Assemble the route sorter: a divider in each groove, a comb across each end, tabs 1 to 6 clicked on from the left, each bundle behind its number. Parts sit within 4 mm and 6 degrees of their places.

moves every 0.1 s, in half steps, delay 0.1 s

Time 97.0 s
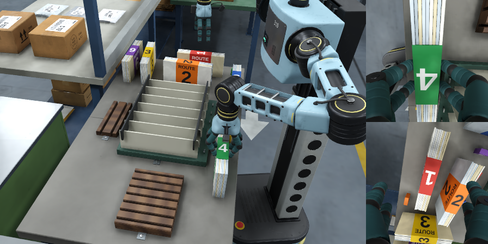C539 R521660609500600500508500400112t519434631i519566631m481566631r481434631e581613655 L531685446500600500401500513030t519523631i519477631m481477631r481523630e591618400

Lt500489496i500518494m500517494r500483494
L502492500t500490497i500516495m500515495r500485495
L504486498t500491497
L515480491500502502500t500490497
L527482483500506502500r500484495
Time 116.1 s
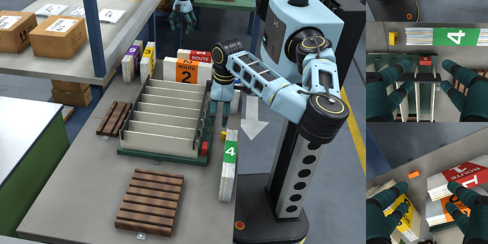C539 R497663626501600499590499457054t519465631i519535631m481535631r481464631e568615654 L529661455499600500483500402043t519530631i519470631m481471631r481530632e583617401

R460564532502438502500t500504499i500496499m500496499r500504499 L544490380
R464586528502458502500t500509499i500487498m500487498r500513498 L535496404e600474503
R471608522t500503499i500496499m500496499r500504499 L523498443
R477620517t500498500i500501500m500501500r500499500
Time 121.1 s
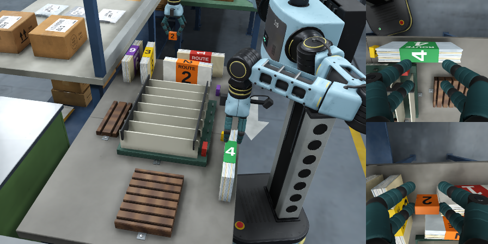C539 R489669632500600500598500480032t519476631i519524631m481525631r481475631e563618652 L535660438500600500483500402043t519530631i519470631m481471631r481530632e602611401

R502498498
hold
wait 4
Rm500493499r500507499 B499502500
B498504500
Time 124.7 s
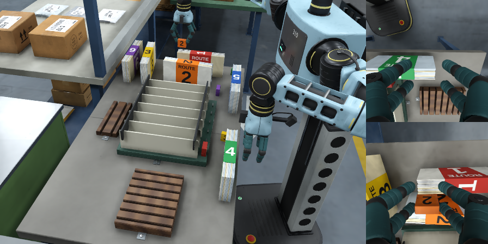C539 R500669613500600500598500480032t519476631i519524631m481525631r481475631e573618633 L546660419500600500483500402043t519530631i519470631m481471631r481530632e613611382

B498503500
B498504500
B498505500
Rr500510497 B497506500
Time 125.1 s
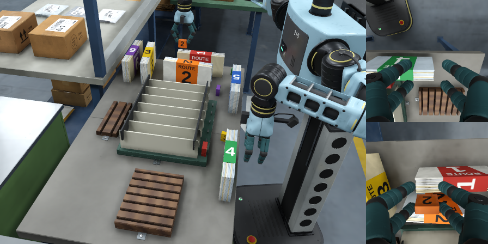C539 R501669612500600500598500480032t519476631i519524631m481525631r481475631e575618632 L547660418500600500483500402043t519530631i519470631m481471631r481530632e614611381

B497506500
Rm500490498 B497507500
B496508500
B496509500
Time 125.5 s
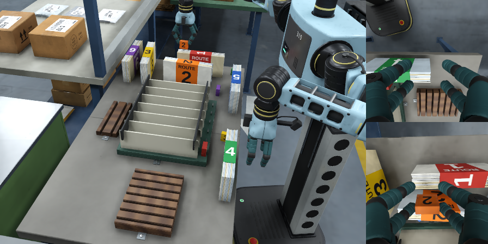C539 R502669609500600500598500480032t519476631i519524631m481525631r481476631e576618629 L549660415500600500483500402043t519530631i519470631m481471631r481530632e616611378

B496509500
B496509500
Rr500509498 B495509500
B495509500
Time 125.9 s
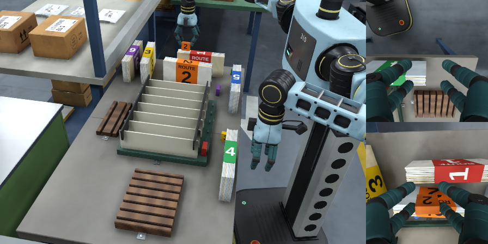C539 R505669605500600500598500480032t519476631i519524631m481525631r481476631e578618625 L551660411500600500483500402043t519530631i519470631m481471631r481530632e618611374

Rm500489497 B495510500
B496510500
B496509500
B496509500
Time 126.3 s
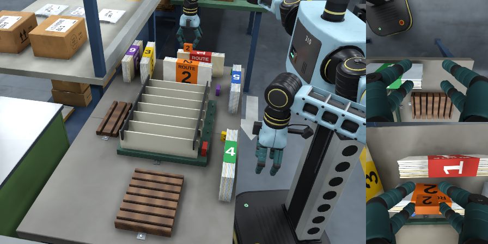C539 R507669601500600500598500480032t519476631i519524631m481525631r481475631e581618621 L553660407500600500483500402043t519530631i519470631m481471631r481530632e620611370

B496509500
B496508500
B496507500
B497507500
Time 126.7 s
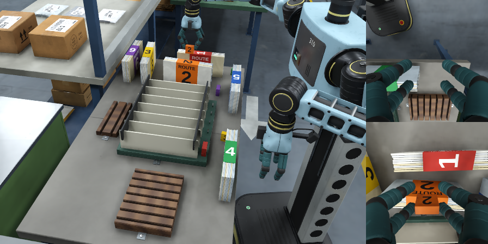C539 R509669597500600500598500480032t519476631i519524631m481525631r481475631e583618618 L555660403500600500483500402043t519530631i519470631m481471631r481530632e622611367

B497506500
B497505500
Rr500510498 B498504500
Rm500489497 B499504500
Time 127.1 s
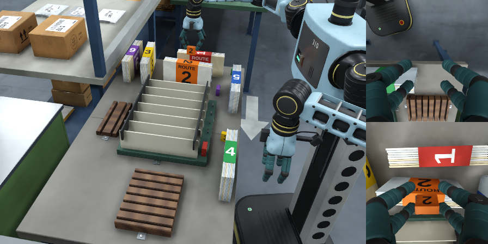C539 R510669595500600500598500480032t519476631i519524631m481525631r481475631e584618615 L557660401500600500483500402043t519530631i519470631m481471631r481530632e624611364

B499503500
hold
Rr500511497
B499501500
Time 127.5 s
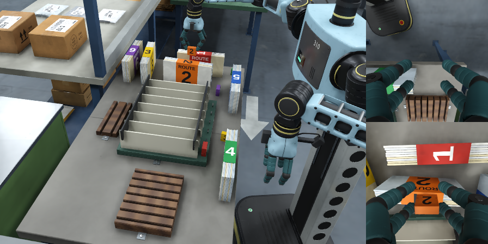C539 R511669594500600500598500480032t519476631i519524631m481524631r481475631e584618615 L557660400500600500483500402043t519530631i519470631m481471631r481530632e624611364

B498503500
B498505500
B497506500
B497507500
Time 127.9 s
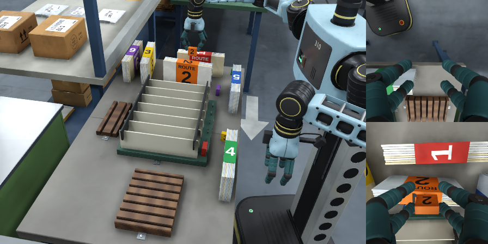C539 R512669593500600500598500480032t519476631i519524631m481525631r481475631e585618613 L558660399500600500483500402043t519530631i519470631m481471631r481530632e625611362

B496508500
B496509500
B496509500
B496509500
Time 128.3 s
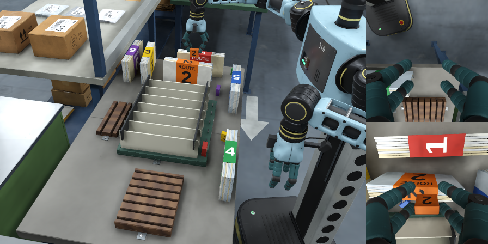C539 R514669589500600500598500480032t519476631i519524631m481525631r481475631e587618609 L560660395500600500483500402043t519530631i519470631m481471631r481530632e627611358

B496508500
B496507500
Rr500512497 B497505500
B498504500
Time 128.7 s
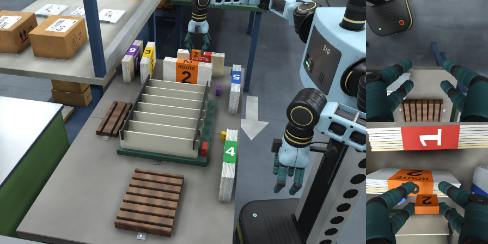C539 R516669586500600500598500480032t519476631i519524631m481525631r481475631e589618606 L562660392500600500483500402043t519530631i519470631m481471631r481530632e629611355

hold
hold
hold
Rr500512496
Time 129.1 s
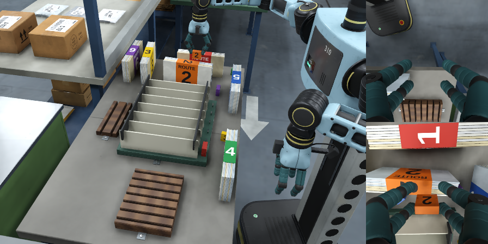C539 R516669586500600500598500480032t519476631i519524631m481525631r481475631e589618606 L562660392500600500483500402043t519530631i519470631m481471631r481530632e629611355

hold
hold
hold
R506498466500514500500
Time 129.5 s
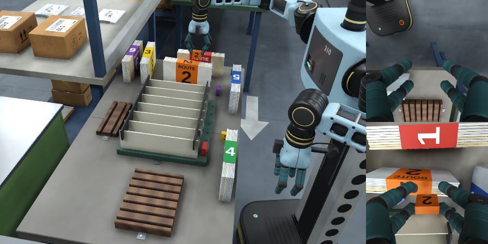C539 R516669586500600500598500480032t519476631i519524631m481525631r481475631e589618606 L562660392500600500483500402043t519530631i519470631m481471631r481530632e629611355

R508500430500528500500
R511500400500540500500r500512497
R512500388500544500500
R512498384500546500500
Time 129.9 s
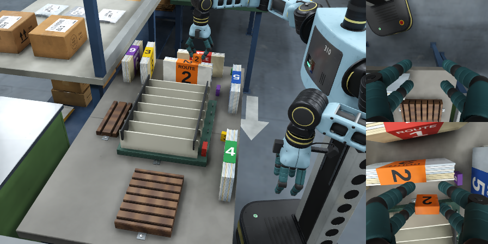C539 R517669572500600501592500461032t519476631i519524631m481525631r481475631e586619605 L562660392500600500483500402043t519530631i519470631m481471631r481530632e629611355

R512498384498548500500
R514498383498548500500
R514500383498548500500
R514500383498548500500e440516463
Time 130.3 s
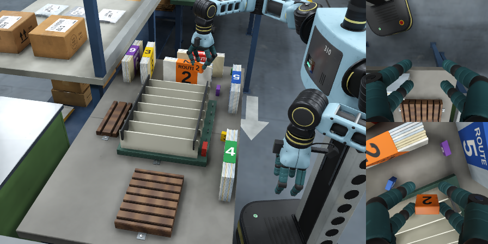C539 R519669552500600501578500437032t519476631i519524631m481525631r481475631e577623600 L562660392500600500483500402043t519530631i519470631m481471631r481530632e629611355

R512498384498548500500e436514457
R512498384498548500500e435514450
R512498384500548500500r500512498e433514444
R514500383500546500500
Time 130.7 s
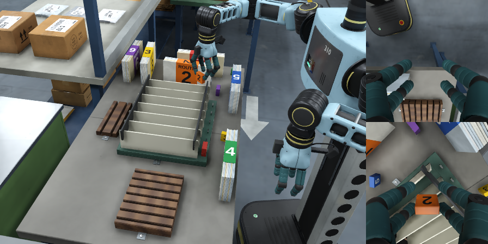C539 R521669532500600501557500418032t519476631i519524631m481525631r481475631e566625592 L562660392500600500483500402043t519530631i519470631m481471631r481530632e629611355

R514500383498546500500
R512498384498548502500
R512500384498548502500r500512497
R514500385498548500500
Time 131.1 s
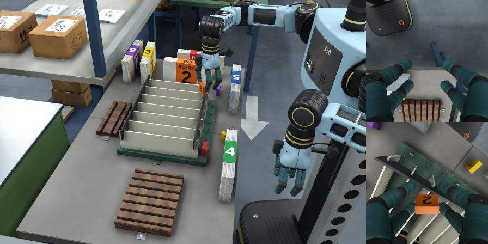C539 R522669512500600501532501405032t519476631i519524631m481525631r481475632e555628579 L562660391500600500483500402043t519530631i519470631m481471631r481530632e629612355

R514500385498548500500
R514498387498548502500m500488497
R514500389498546502500e461490406
R511508396498546502500r500512496e468484414
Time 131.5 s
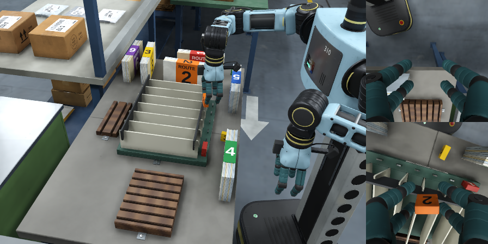C539 R525669492500600501504501400032t519476631i519524631m481525631r481475632e547629563 L562660391500600500483500402043t519530631i519470631m481471631r481530632e629612355

R511520410498544502500e478492425
R508548428498534502500e489512441
R507576446e498530458
R504598470498508500500e505540474
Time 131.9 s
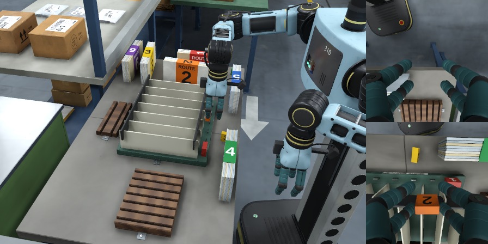C539 R526676477500600501483501401032t519476631i519524631m481525631r481475631e544630551 L562660391500600500483500402043t519530631i519470631m481471631r481530632e629611355

R503600488
R502572500
R502538504
hold
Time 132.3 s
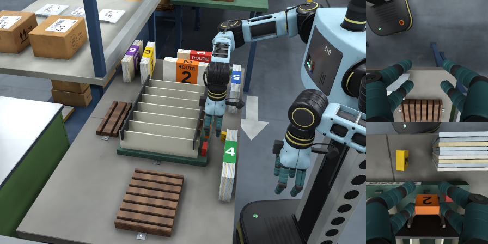C539 R526689476500600501482501402032t519476631i519524631m481525631r481475631e545635549 L562660391500600500482500402043t519530631i519470631m481471631r481530632e629611355

hold
R502500502
R502500502
hold
hold
R502500504
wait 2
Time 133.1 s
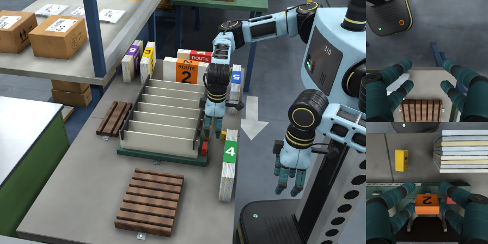C539 R526690476500600500482500402032t519476631i519524631m481525631r481475631e545635550 L562660391500600500483500402043t519530631i519470631m481471631r481530632e629611355

R502498504
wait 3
R500510502
R500522500
R500524500
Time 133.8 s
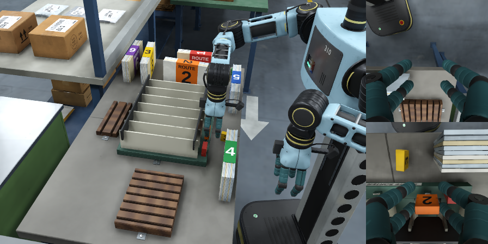C539 R526691476500600500482500402032t519476631i519524631m481525631r481475631e545636550 L562660391500600500483500402043t519530631i519470631m481471631r481530632e629611355

R500518502500500502500
R500514502
R502512502
R502510502m500487497
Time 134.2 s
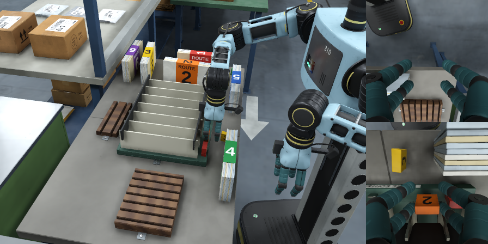C539 R525694476500600500482500402032t519476631i519524631m481525631r481475631e546637550 L562660391500600500483500402043t519530631i519470631m481471631r481530632e629611355

hold
hold
hold
hold
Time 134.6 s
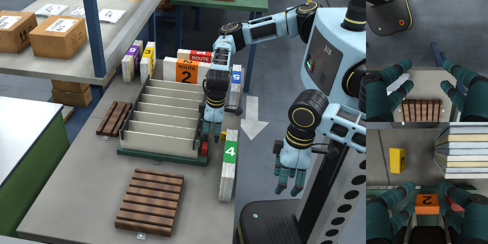C539 R525695476499600500482500402032t519476631i519524631m481525631r481475631e546638550 L562660391500600500483500402043t519530631i519470631m481471631r481530632e629611355

hold
Rt500495500i500506500m500493497r500507497
R502500504m500494497r500506497
Rm500495498r500505498
Rt500498500m500495498r500504498
Rm500496499r500503499
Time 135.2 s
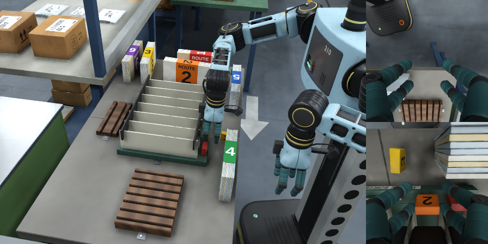C539 R525695476499600500482500402043t519471631i519530631m481526630r481475630e546638550 L562660391500600500483500402043t519530631i519470631m481471631r481530632e629611355

Rm500497499r500502499
Rr500501500
R502498502m500498499
Rm500499500r500500501
hold
Rm500500501r500499500
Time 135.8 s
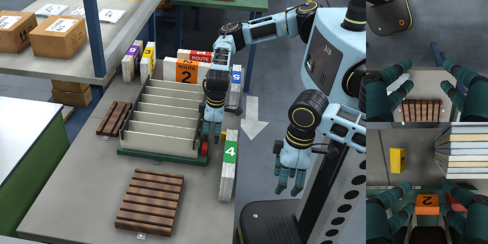C539 R525695476500600500482500402043t519471631i519530631m481526630r481474631e546638550 L562660391500600500483500402043t519530631i519470631m481471631r481530632e629611355

Rm500501500r500499500
Rm500501500r500498500
Rm500502500r500498500
Rm500503500r500498500
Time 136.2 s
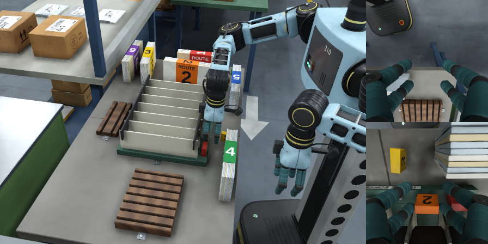C539 R525695476499600500482500402043t519471631i519530631m481527630r481472631e546638550 L562660391500600500483500402043t519530631i519470631m481471631r481530632e629611355

Rm500503501
hold
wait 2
R502480502m500501500
R504462506
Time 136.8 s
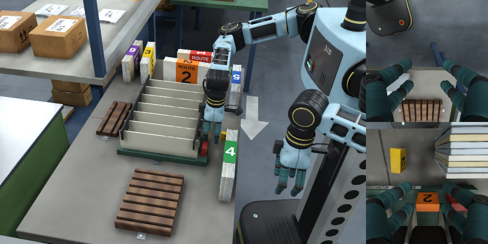C539 R525695476499600500482500402043t519471631i519530631m481529631r481471631e546637550 L562660391500600500483500402043t519530631i519470631m481471631r481530632e629611355

R507464528
R511480551
R509502549
R506518530
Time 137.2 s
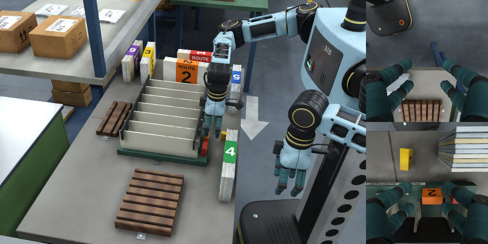C539 R526690481499600500482500402043t519471631i519530631m481530631r481471631e547636556 L562660391500600500483500402043t519530631i519470631m481471631r481530632e629611355

R503528512
R502532504
R502524502
hold
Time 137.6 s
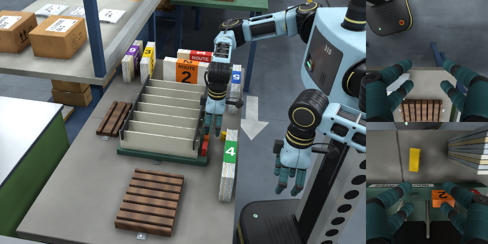C539 R527693483498600499482499402043t519471631i519530631m481529630r481471631e547637557 L562660391500600500483500402043t519530631i519470631m481471631r481530632e629611355

hold
Rm500502503
hold
hold
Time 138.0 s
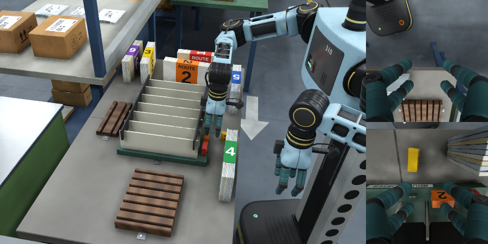C539 R527694483498600498482498402043t519471631i519530631m481529629r481471631e548638558 L562660391500600500483500402043t519530631i519470631m481471631r481530632e629611355

R502494506m500502504
R504472506m500503504
R508450506
R516436507502496498500t500497500i500503500m500503500r500497500e492470506
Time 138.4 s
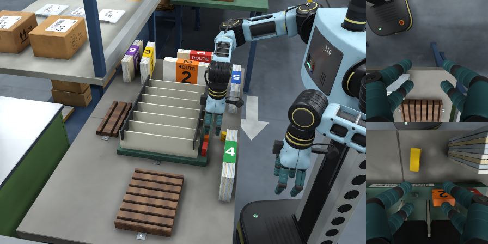C539 R527690483499600500482499402043t519471631i519530631m481531633r481471631e547636558 L562660391500600500483500402043t519530631i519470631m481471631r481530632e629611355

R522448509502474498500m500502498e493470510
R523468511502448500500m500501498
R521486513502428500500
R523494513500418498500
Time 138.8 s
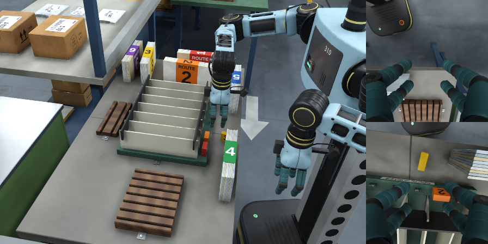C539 R530683485499600500506500400048t519468631i519532631m481533631r481468631e546632560 L562660391500600500483500402043t519530631i519470631m481471631r481530632e629611355

R525496515500414498500
R529498516500414500500
R529500516500414500500
R529502516502414500500
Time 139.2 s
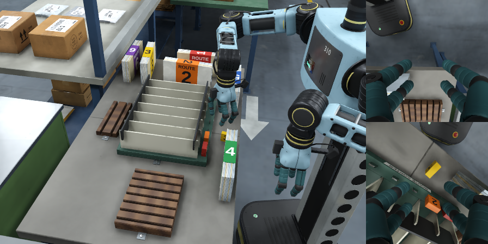C539 R535683487499600500554500416049t519468631i519532631m481533631r481468631e547631563 L562660391500600500483500402043t519530631i519470631m481471631r481530632e629611355

R527502513502414500500
R525506513502416500500
R525512513500424498500
R523522513500436498500
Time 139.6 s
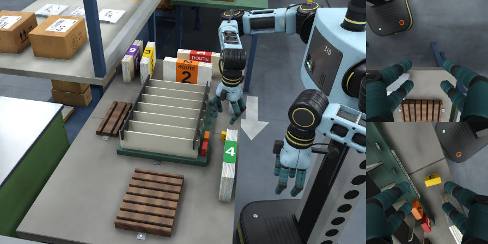C539 R539684489499600500588501452049t519468631i519532631m481533631r481468631e548631565 L562660391500600500483500402043t519530631i519470631m481471631r481530632e629611355

R519546511500460500500e506508508
R516564509500480500500
R510554507
R506530504
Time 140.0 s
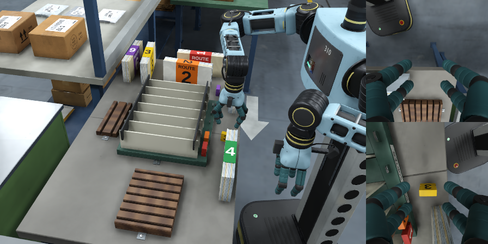C539 R541693490500600500595500469049t519468631i519533631m481533631r481468631e549633566 L562660391500600500483500402043t519530631i519470631m481471631r481530632e629611355

hold
hold
hold
R502514500
R502530500
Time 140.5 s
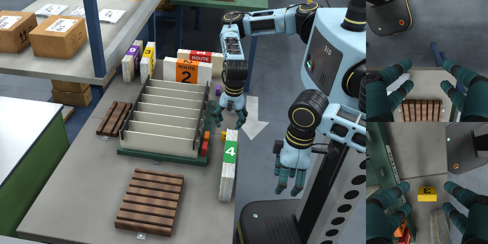C539 R542694491500600500595500469049t519468631i519533631m481533631r481468631e549634566 L562660391500600500483500402043t519530631i519470631m481471631r481530632e629611355

R502546500
R502550502t500505500i500495500m500495500r500505500
R502538502
Rt500505500i500495500m500495500
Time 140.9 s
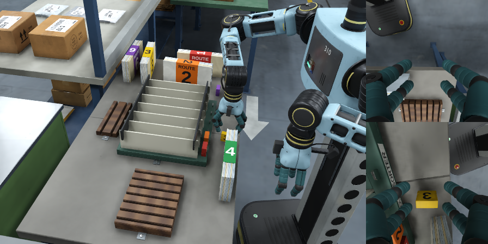C539 R542702490500600500595500469045t519470631i519531631m481531631r481470631e550637566 L562660391500600500483500402043t519530631i519470631m481471631r481530632e629611355

Rt500505500i500495500m500495500r500504500
Rt500503499m500496499
Rt500508498i500489497m500488497r500511497
Rt500503499i500496499m500496499r500503499
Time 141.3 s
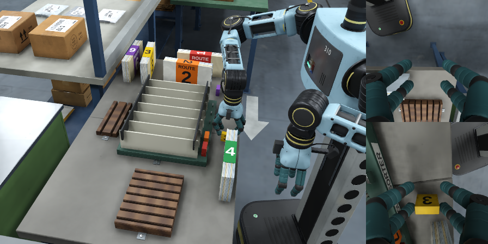C539 R542703490500600500595500469035t519475631i519526631m481526631r481474631e550637566 L562660391500600500483500402043t519530631i519470631m481471631r481530632e629611355

Rt500506499i500490498m500489498r500511498
Rt500497502i500503502m500499501r500501501
R500492502
R500482502t500496501
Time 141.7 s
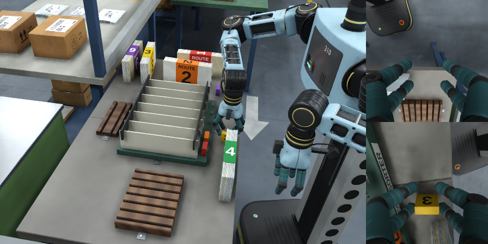C539 R542703490500600500595500469025t519479631i519520630m481525631r481474631e550637566 L562660391500600500483500402043t519530631i519470631m481471631r481530632e629611355

R498456502i500503500r500502500
R496436502500502500500i500502500
R490432501500514500500r500503500
R488444501500530500500m500497499
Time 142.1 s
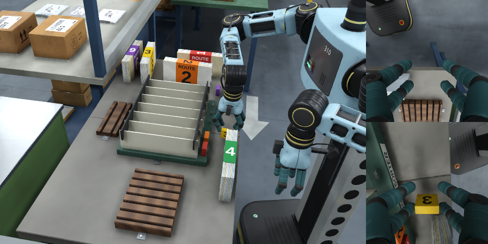C539 R541695490500600500595500468032t519476631i519524631m481526632r481474632e549634566 L562660391500600500483500402043t519530631i519470631m481471631r481530632e629611355

R486462501500550500500r500503499
R484474501500566500500r500503499
R482482501500576500500m500497499r500504499
R480488499498580500500
